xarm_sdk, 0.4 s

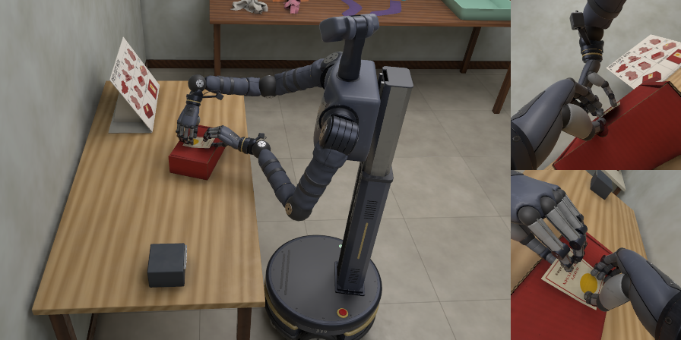R 611 -106 879, 1 0 -100, 15 99 0, 31, tips 16 23 125, 21 70 125, 4 69 125, -12 70 122, -28 72 109. L 536 -96 887, 82 -13 -55, -53 18 -83, 19, tips 16 -30 123, 21 -64 125, 4 -64 126, -12 -64 122, -27 -67 109. Base. Camera 212 1536 2069, 6 -78 -62, -99 -12 4
right.set_servo_cartesian([610.7, -106.1, 879.4, 180.0, 0.8, 171.4])
right.set_gripper_position(278)
right.move_thumb(15.7, 23.1, 124.5)
right.move_index(21.2, 69.6, 125.4)
right.move_middle(4.2, 69.3, 125.2)
right.move_ring(-12.4, 69.9, 121.8)
right.move_little(-27.9, 72.4, 109.5)
left.set_servo_cartesian([535.7, -96.4, 887.4, -123.7, 4.8, -102.2])
left.set_gripper_position(172)
left.move_thumb(15.8, -29.6, 123.0)
left.move_index(21.3, -63.8, 125.5)
left.move_middle(3.5, -64.3, 125.6)
left.move_ring(-12.5, -64.4, 121.6)
left.move_little(-27.3, -66.9, 109.1)
base.move(0.0, 0.0, 0.0)

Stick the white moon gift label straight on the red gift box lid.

right.set_servo_cartesian([610.3, -107.0, 864.3, 179.8, 0.3, 171.6])
right.set_gripper_position(145)
right.move_thumb(13.6, 29.0, 123.5)
right.move_index(21.8, 71.2, 126.0)
right.move_middle(4.1, 70.2, 125.9)
right.move_little(-27.9, 72.2, 109.5)
left.set_servo_cartesian([528.3, -94.6, 885.5, -124.2, 4.8, -102.3])
left.set_gripper_position(235)
left.move_thumb(13.5, -22.3, 125.0)
left.move_index(21.3, -63.6, 125.4)
left.move_middle(3.5, -64.5, 125.7)
left.move_ring(-12.5, -64.1, 121.4)
left.move_little(-27.4, -67.2, 109.0)
base.move(0.2, 0.0, 0.0)
